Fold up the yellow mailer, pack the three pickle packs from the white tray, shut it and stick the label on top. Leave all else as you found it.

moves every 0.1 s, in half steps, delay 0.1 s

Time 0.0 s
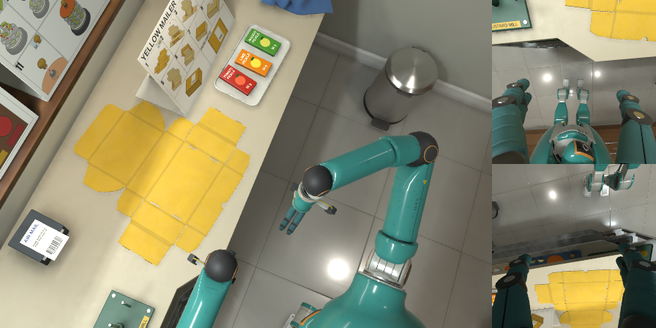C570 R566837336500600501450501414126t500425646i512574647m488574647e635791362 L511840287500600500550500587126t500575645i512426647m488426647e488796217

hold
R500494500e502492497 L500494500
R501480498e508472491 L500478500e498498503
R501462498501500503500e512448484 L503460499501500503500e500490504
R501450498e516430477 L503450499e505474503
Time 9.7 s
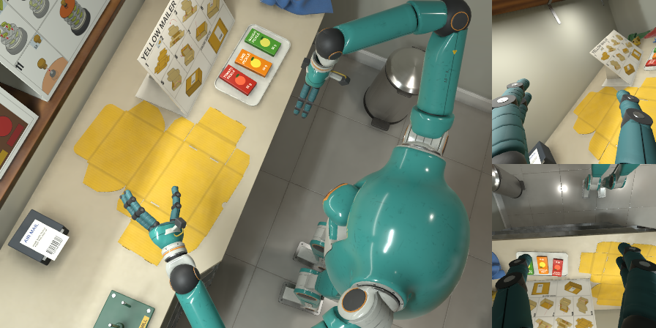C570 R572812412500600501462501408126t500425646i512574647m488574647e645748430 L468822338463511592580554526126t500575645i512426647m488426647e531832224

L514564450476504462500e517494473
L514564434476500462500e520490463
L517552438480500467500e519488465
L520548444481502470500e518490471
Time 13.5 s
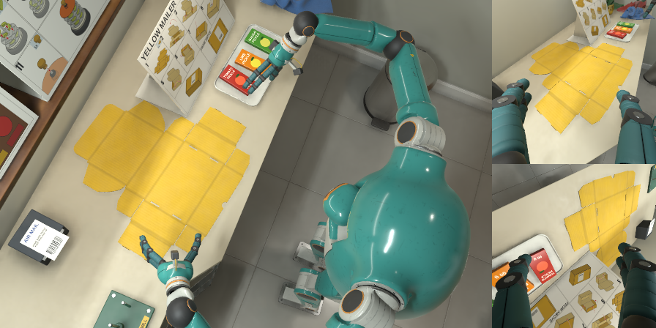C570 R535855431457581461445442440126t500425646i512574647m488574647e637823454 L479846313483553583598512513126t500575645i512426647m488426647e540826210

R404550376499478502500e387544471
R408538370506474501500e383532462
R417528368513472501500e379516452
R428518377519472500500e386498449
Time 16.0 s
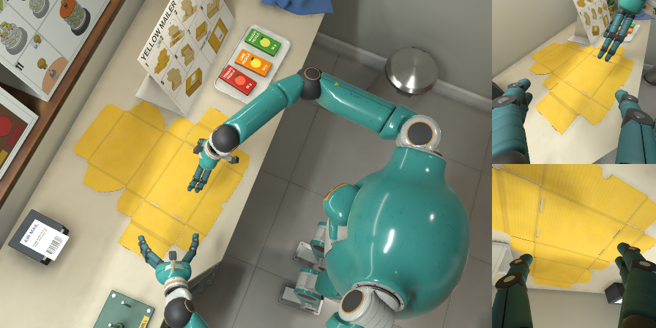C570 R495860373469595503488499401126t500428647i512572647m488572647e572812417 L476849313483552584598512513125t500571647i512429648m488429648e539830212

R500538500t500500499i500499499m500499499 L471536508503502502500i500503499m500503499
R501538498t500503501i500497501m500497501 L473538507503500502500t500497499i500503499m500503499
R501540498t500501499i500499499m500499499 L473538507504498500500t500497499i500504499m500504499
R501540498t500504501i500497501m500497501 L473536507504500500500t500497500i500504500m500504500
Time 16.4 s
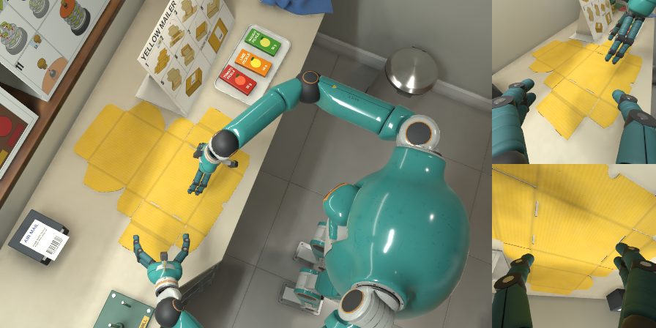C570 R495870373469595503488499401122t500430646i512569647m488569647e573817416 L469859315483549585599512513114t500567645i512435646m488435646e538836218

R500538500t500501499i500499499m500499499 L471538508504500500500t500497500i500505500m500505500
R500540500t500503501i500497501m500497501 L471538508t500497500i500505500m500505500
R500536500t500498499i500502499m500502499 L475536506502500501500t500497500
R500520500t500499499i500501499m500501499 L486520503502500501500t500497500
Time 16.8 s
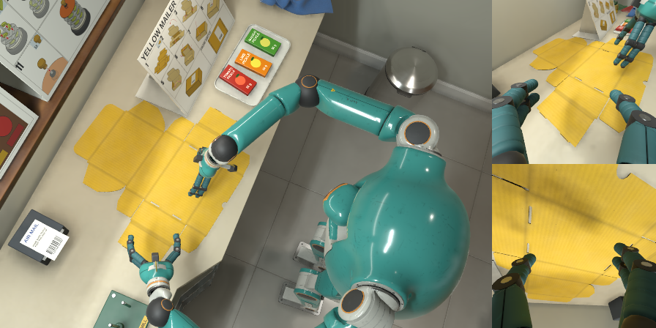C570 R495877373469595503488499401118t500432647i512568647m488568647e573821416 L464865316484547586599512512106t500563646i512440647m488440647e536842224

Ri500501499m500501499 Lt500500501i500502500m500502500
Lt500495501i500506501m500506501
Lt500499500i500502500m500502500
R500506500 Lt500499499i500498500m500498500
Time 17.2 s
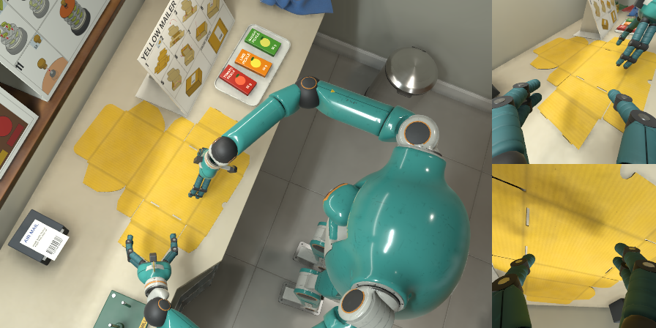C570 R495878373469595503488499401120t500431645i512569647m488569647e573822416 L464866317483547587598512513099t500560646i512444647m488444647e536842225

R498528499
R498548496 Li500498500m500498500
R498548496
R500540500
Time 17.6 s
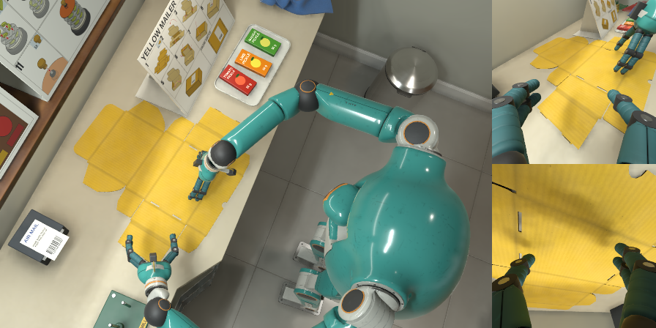C570 R495886372469595503488499401120t500431645i512569647m488569647e574826414 L464866316483547587598512513103t500561645i512441647m488441647e536842225

R500532500
R500526500
R503526499
Ri500499501 L496504500
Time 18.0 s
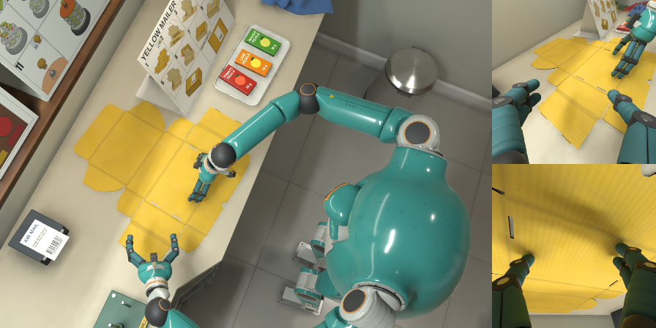C570 R495888372468595502489498401122t500430645i512569646m488569647e574827413 L464866316483547587598512513103t500561645i512441647m488441647e536842225

hold
Rt500501501
R504526500
R512528496501498498500
R524532487501496498500e506510506
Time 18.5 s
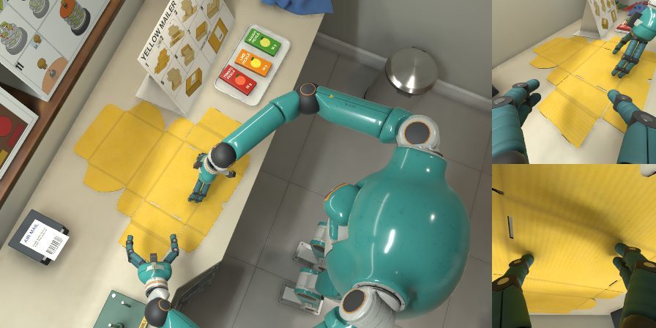C570 R495888372468595502489498401122t500429645i512568646m488569647e574828414 L464867316483547587599512513103t500561645i512441647m488441647e536842225

R548532475502494497500t500503501i500500501
R567530466501496494500
R572528466501494494500t500506502 L499500502502500501500
R570528470500494496500t500507502 L496504502503500502500t500499500
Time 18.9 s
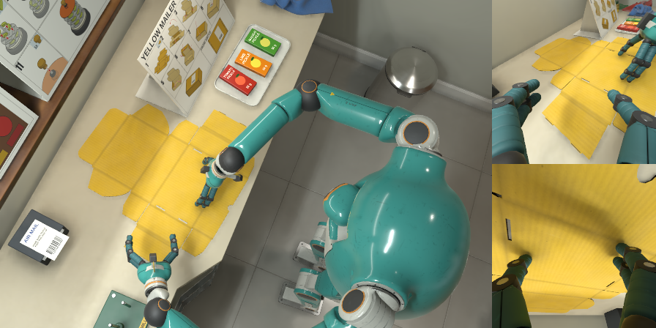C570 R503888367468595501492498400126t500426644i512570646m488569647e577828417 L464867316483547587599512513103t500561645i512441647m488441647e536843225

R573528476500492496500t500508503i500497502 L493512508503502502500
R579528482500492496500t500509503i500496502 L491520511505502503500t500498500
R583528490500492496500t500509503i500495502 L491530515505502503500t500499500i500501500m500501500
R589528493499492495500t500509503i500494502 L490536517505502503500
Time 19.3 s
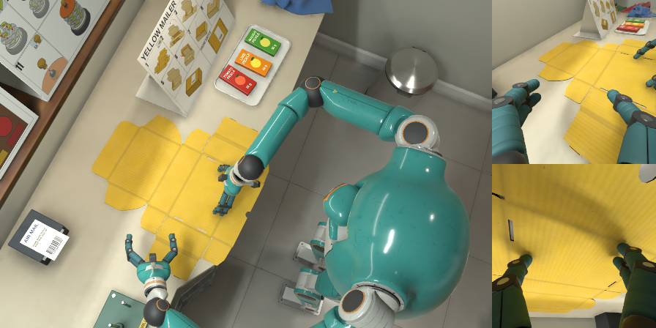C570 R516888362467594500498499400126t500427645i512572646m488569647e581830423 L463870318484544588598513512101t500559645i512441647m488441647e537846229

R586528496499494495500t500509503i500492502 L489536519505502503500t500496501i500503501m500503501
R578528498499494495500t500507502i500495502m500497501 L489536519505502503500t500500501i500501500m500501500
R569528502500494493500t500509503i500493503m500495502 L490534517505502503500t500497500i500503500m500503500
R556526504500494493500t500508502 L493528512503502502500t500495500i500504500m500504500
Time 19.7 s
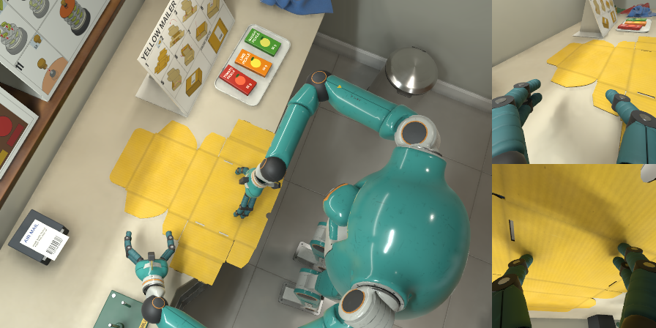C570 R531888361467594499503500400125t500428645i512573646m488567647e586831428 L461878322484540590598515510098t500558646i512443647m488443647e536851236

R536524503i500493502 L496518507503502502500t500501500i500499500m500499500
R520524502499500495500t500508502i500492502m500498500 L497508505503502502500t500503500
hold
R512522503
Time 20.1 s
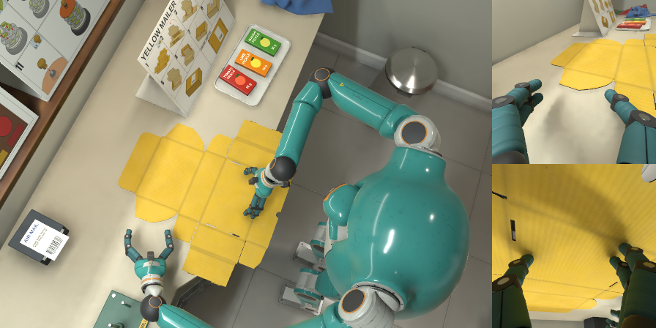C570 R535888361467594498505500400122t500429645i512574645m488563648e588832429 L460882323485537592598516509097t500558646i512443647m488443647e536853239

Rt500507502m500501500
Rt500506502i500493503m500502500
R511522502499502497500t500504501i500494502m500503499 L499500497
R513520501501502505500m500503499 L501500491500498500500
R516518500505502515500 L499500486
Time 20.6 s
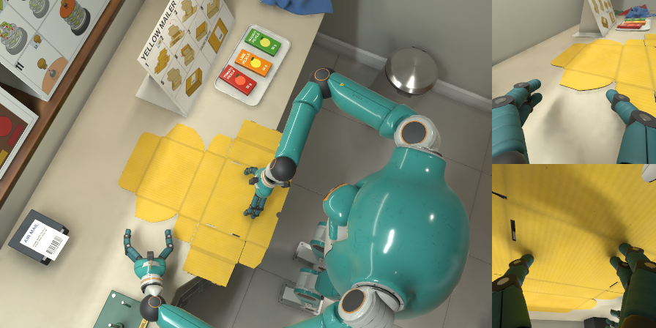C570 R536888361466594499505501400123t500429645i512574645m488565648e588832429 L460881323485537592598516509099t500558646i512443647m488443647e536853238

R516518500508502521500t500503501 L500500488500498500500
R512516500508502521500i500495502 L500502493500496500500t500502500i500498500m500498500
R509514501507500516500m500501500 L498506503
R506514501505500510500 L493508515501500503500t500504499i500496499m500496499
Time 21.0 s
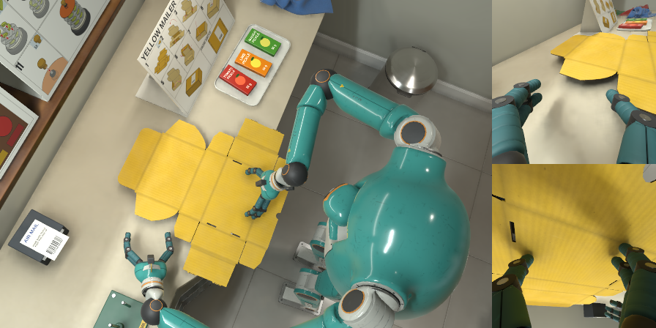C570 R537888361451587504504506400124t500429645i512574645m488566647e590835429 L460881321483537591598516512100t500559646i512442647m488442647e537853237

R506514501 L487516532502502504500
Ri500494502e498500499 L483524548502500504500t500505500i500495500m500495500
Rt500504502m500499500 L482522552502500504500
Rt500505502i500494502 L486514550
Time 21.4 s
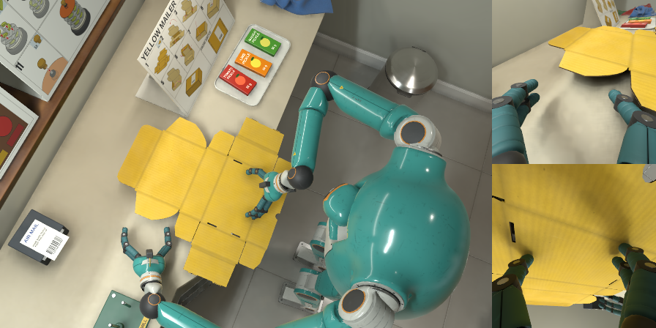C570 R537888361448585505504508400124t500429645i512573645m488567647e589835429 L457885329483535592598518511110t500564645i512437647m488437647e535854246

L487506544502500501500t500503500i500497500m500497500
Rm500499500 L491504539t500504500i500496500m500496500
Rt500506501i500493502 L493502535500498500500t500505500i500495500m500495500
L494502534
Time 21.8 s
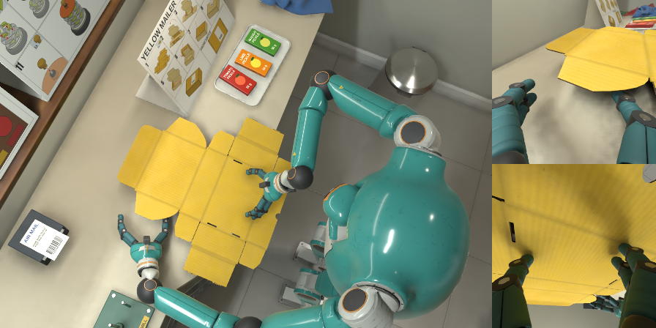C570 R537888361448585505504508400123t500429645i512573645m488566647e589835429 L455886338483534592597519511119t500569646i512432647m488432647e532854254

L495502532500498500500t500504500i500496500m500496500
Rt500504501i500494502 L495500527500498500500
Rm500501500 L499500518t500502500
Rt500503502i500495502 Lt500501500
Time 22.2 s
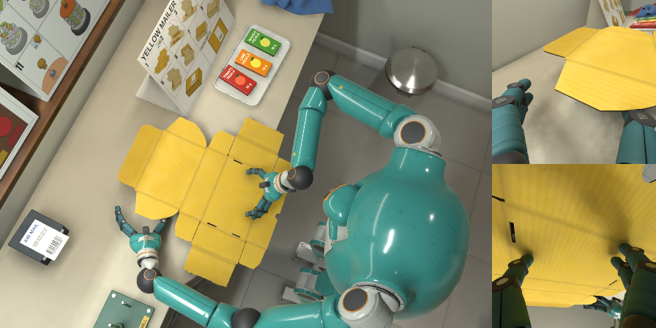C570 R537888361448585505503508400123t500429644i512573645m488565647e589835429 L454886344481534592597519512126t500574645i512427647m488427647e531853259

Rm500502500
hold
R502512504499500495500t500504501 L499502502499498497500i500499500m500499500
R500512507495500481500t500506501i500494502m500498500 L497500501501498494500
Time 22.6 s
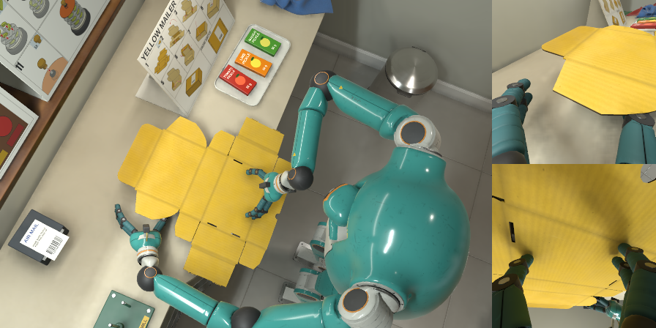C570 R537888361448585505503508400124t500429645i512573645m488568647e589835429 L454886344481534592597519513126t500575645i512427647m488427647e531853259

R498512508488500469500t500507502i500493503m500497501 L495498501503498490500t500501500
R498508508482500468500 L496496502505498489500
R496506507478504475500i500494502m500499500 L498494503503500490500
R495500509472510488500t500506502 L501492503
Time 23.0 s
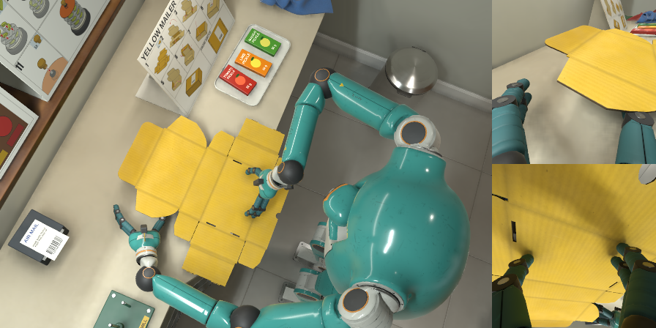C570 R536888361464593499504500400121t500429645i512570647m488565648e588831430 L453885344482533593598513514126t500576645i512426647m488426647e531852260

R494496510471518501500 L502490504499504497500
R490502508480526506500 L503492502
R486508503490534508500t500503501i500499500m500501500 L503492502500504500500t500499500
R483514501495538509500t500501501i500501500m500502500 L503494502
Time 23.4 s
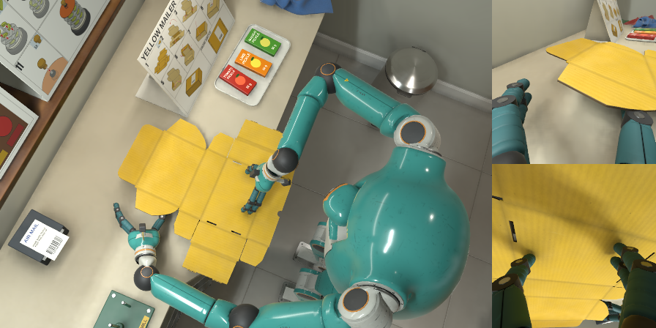C570 R533885363460592494486487402117t500432646i512567647m488565648e592833432 L454883345485532593599512512126t500575646i512426647m488426647e530851260

R483516501498538508500t500501500 L502492504500504500500
R486518501500534507500t500501500 L504492505t500501500
R489524498506530506500t500501500 L506488506501504498500
R493536496514522504500m500501500 L511480505501508498500t500502500
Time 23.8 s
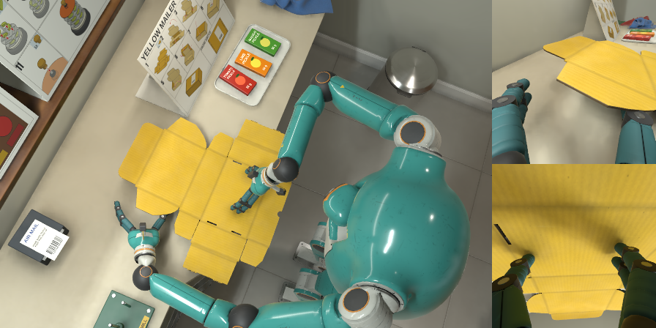C570 R530886363455589506466489407121t500430645i512569647m488567647e587837426 L455881345487532594599512509126t500574646i512426647m488426647e530851260

R499542495520514505500t500502501 L519468507503514499500
R507538497516508512500 L537464508501522498500e490482489
R511534502509504520500i500499500 L552464511497530498500t500501499e488482488
R512530500511502521500t500500501m500501499 L559476507494532499500e491488488
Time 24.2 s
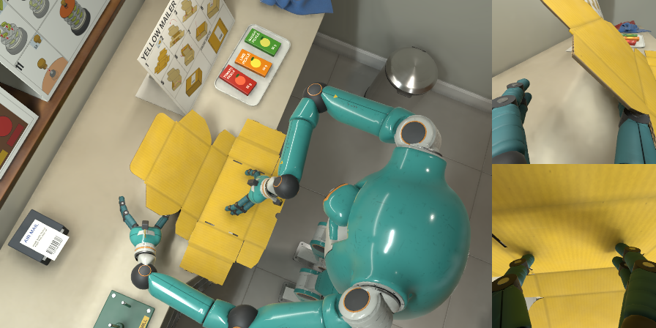C570 R529888362447582521459497409121t500430645i512570646m488568647e585840420 L461874347500531595599512496126t500574646i512426647m488426647e528847259

R512530500511502521500 L563494503491530499500e498498485
R512530500509502520500i500498501 L565502497487526502500t500504498e502500473
R509530501507500516500 L565508490482520503500e507500462
R508530502505500508500t500500499i500498501 L564510483475510503500t500505498
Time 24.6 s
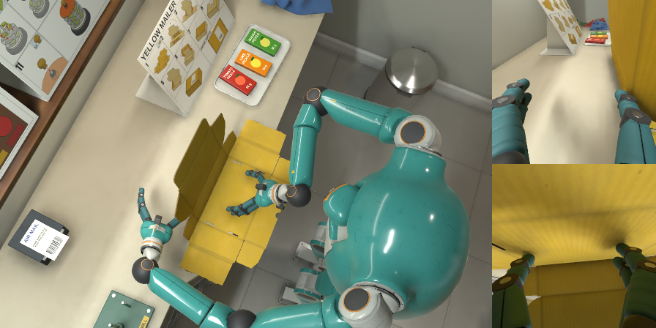C570 R530888362433569527459496409122t500430646i512570646m488569647e585843419 L475873347519539590596512475126t500573646i512426647m488426647e528847253

R507528504502502501500i500498501 L562510479468502506500
R505528503 L556514480465498507500t500506497
Ri500497502 L547516484468496506500
Rt500501501 L526510492479498504500t500507496
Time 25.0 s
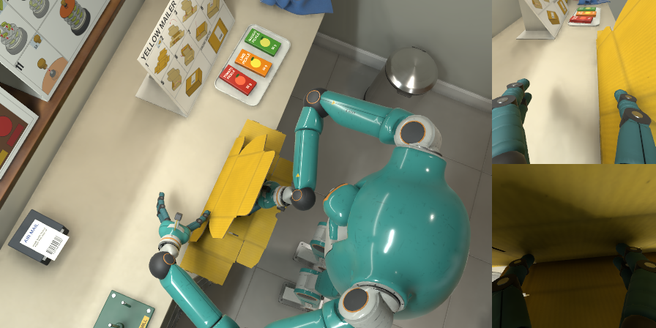C570 R530888362430565528460496409122t500430645i512570646m488569646e586844418 L488876343517559579595510472126t500573646i512426647m488426647e529844242

Ri500496502 L507504497t500507497
Lt500508497
Lt500509497
R505528503 L493500503503502499500
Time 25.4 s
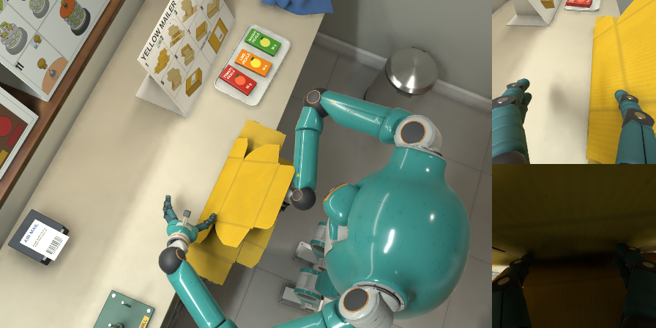C570 R530888362430565528460496409122t500430645i512570646m488569646e586844418 L490876342516564575596509472126t500572646i512426647m488426647e529843241

Ri500495501 L475492515515506498500t500510496
L450488528526508495500
L430496530529500494500
Ri500495502 L424514522524490496500t500497501i500501500m500501500
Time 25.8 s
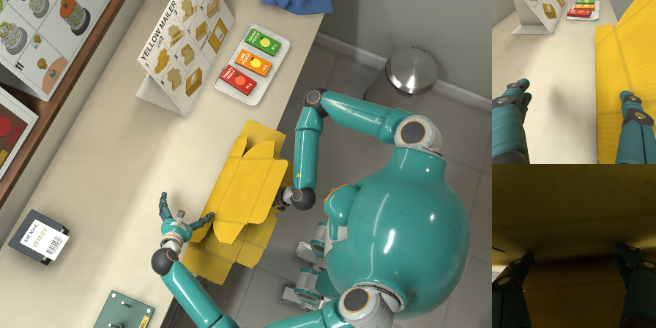C570 R530888362430565528460496409122t500430645i512569646m488569646e586844418 L484875346521554582595510470126t500581643i512426647m488426647e528846251

L434532500515480498500t500490504i500504501m500504501
L449544476511474497500t500486505i500507502m500507502
Ri500494502 L459546456506476494500t500484505i500510503m500510503
L468538445502484489500t500488503
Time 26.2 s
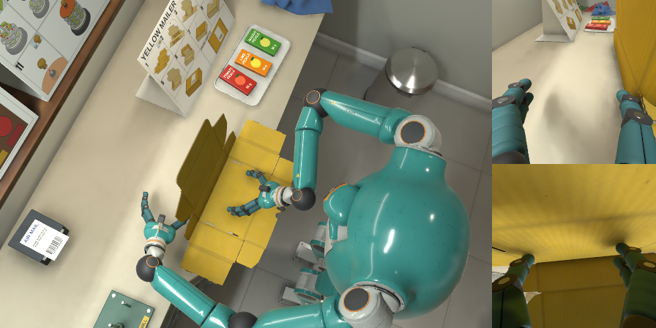C570 R530888362430565528460496409122t500430645i512570646m488569646e586844418 L471882344510544589598509484122t500570647i512431648m488431648e530850254

Rt500502501 L478528435501488487500t500487502i500510502m500510502
L486524435501490487500
Ri500493503 L493514461501496491500t500510496i500492497m500492497
L497504489t500514496
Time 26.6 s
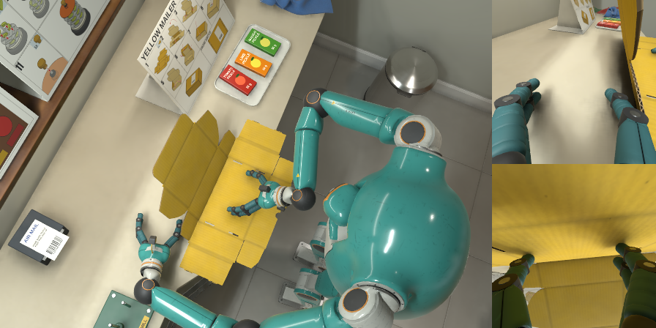C570 R530888362430565528460496409122t500430646i512569646m488569646e586844418 L467887331507542590600500493098t500556650i512441650m488441650e531851249

Li500491497m500491497
hold
Lt500502499
Lt500502499
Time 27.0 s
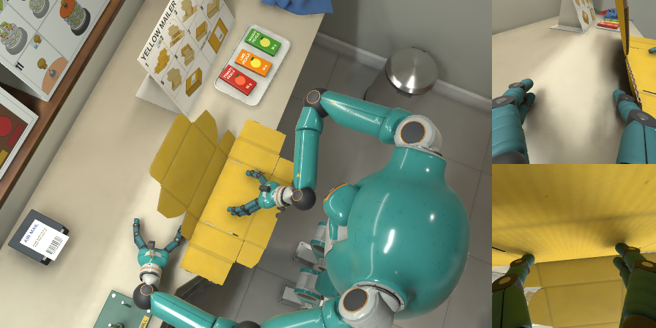C570 R530888362430565528460496409122t500430646i512569647m488569646e586844418 L467887331507542591600500492122t500570646i512431647m488431647e531850249

Ri500492502 L497502501
hold
L497504501
Lt500499500
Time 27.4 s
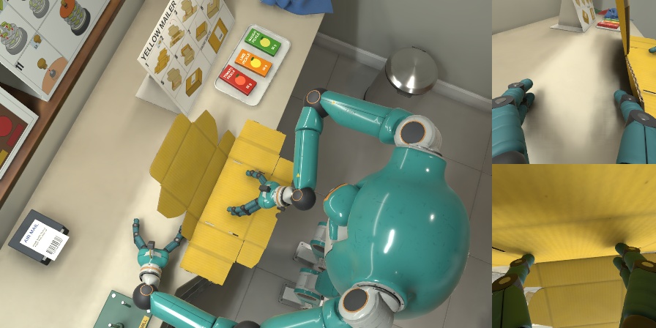C570 R530888362430565528460496409122t500430646i512569647m488569646e586844418 L467887331507542591600500492123t500571645i512431647m488431647e531850250

hold
hold
Rt500503500 L508494498498502499500t500498500i500501500m500501500
L522482495498506499500t500492502i500505501m500505501e505496468
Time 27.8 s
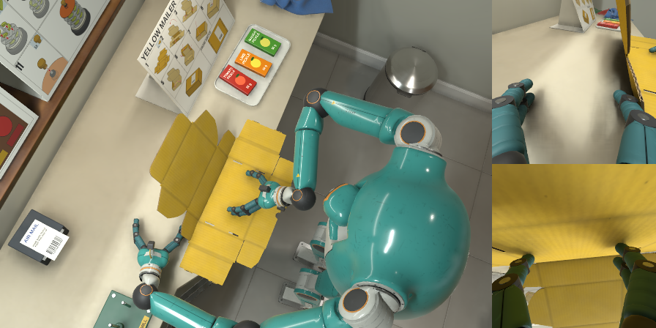C570 R530888362430565528460496409122t500430645i512569646m488569646e586844418 L468887331508542590600500491121t500569646i512431647m488431647e531850249

Ri500491502 L531478491500508500500t500486503i500511502m500511502e509498461
Rt500503501 L535480493500508500500t500478503i500517503m500517503e511500467
L534482497501508498500t500484501i500513502m500513502
L532486501501510498500t500485500i500513501m500513501
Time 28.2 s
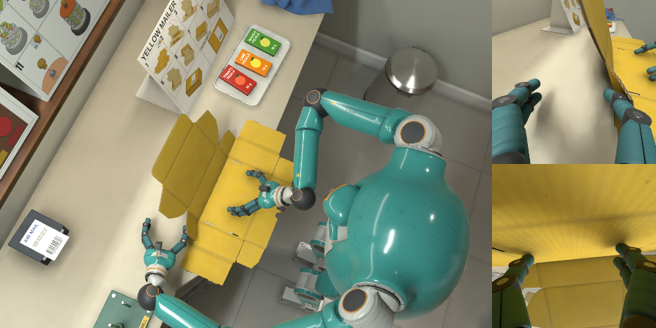C570 R530888362430565528460495409122t500430645i512569646m488569646e586844418 L475882329513542590599500486085t500548649i512446650m488446650e533850242

L533490504503512499500t500494499i500506500m500506500
Rt500504502i500490503 L534492506503512499500t500491498i500509499m500509499
L533494511503510499500t500495497i500506498m500506498
L531492514504508498500t500516497i500491497m500491497
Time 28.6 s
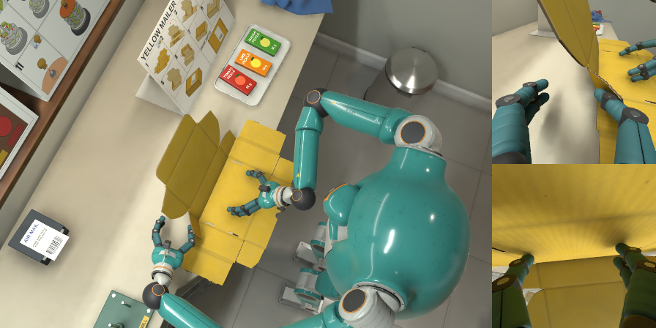C570 R530888362430565528460496409122t500430645i512569646m488569646e586844418 L483880330520541589598500478063t500537647i512456649m488456649e535851239

L529492518504506498500i500491498m500491498
L529494522504506498500i500500499m500500499
L526498530504504498500t500509498i500501499m500501499
Ri500489503 L521498539503502499500t500502500i500500499m500500499
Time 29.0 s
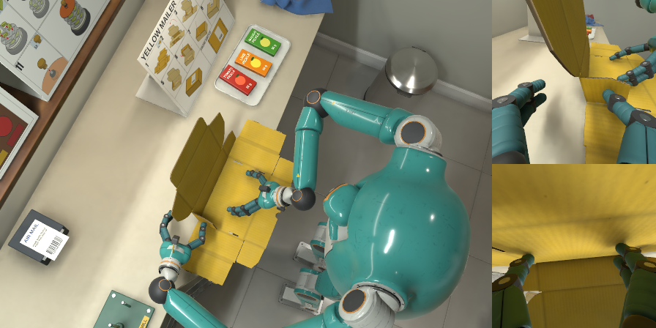C570 R530888362430565528460496409122t500430645i512569646m488569646e586844418 L489878335524538589597500474086t500554645i512452647m488452647e536853240

Rt500504501 L516500543t500494501i500501500m500501500
L510500541501500503500t500489501i500504500m500504500
Rt500505501 L518504528504500509500t500486500i500507500m500507500
Ri500489504 L533512504505498519500t500488499i500507500m500507500
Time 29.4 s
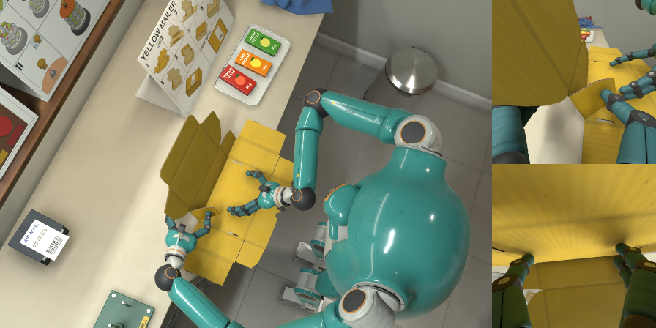C570 R530888362430565528460496409122t500430645i512569646m488569646e586844418 L493878343524537590596503473074t500545645i512454646m488454646e537855243

Rt500505502 L541520487505498522500t500504500i500498500m500498500e536520452
Ri500488504 L540520484505498522500t500509500i500495500
L533524492502500515500t500511500i500494500
L523532500500500504500t500507500
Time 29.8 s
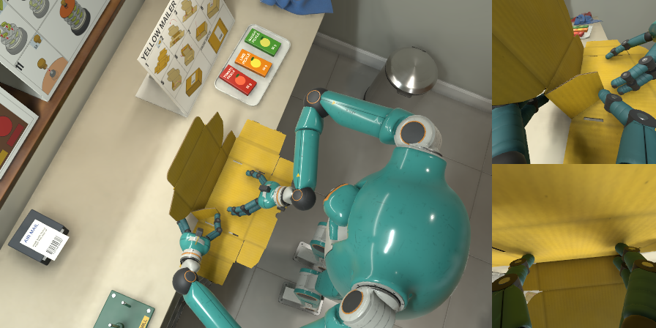C570 R530888362430565528460495409122t500430646i512569647m488569646e586844418 L502883340517538591595519475081t500550645i512451646m488453646e544859234

Ri500488503 L513534506
L504532505t500501500i500501500
L499528502t500497500
L497526501
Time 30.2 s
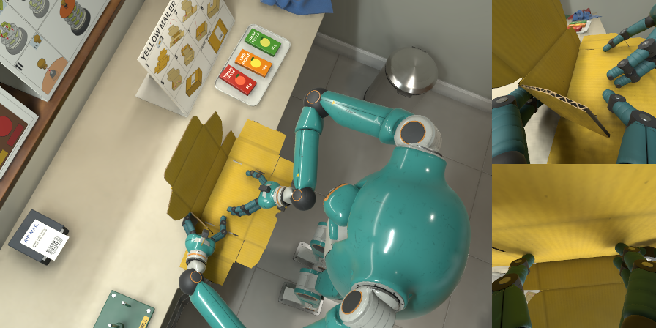C570 R530888362430565528460495409122t500430646i512569647m488569646e586844418 L503888341517537591595518475083t500552645i512451646m488453646e546862235

L498526499t500496500
Ri500487503
Rt500506501 Lt500496501
Lt500496501
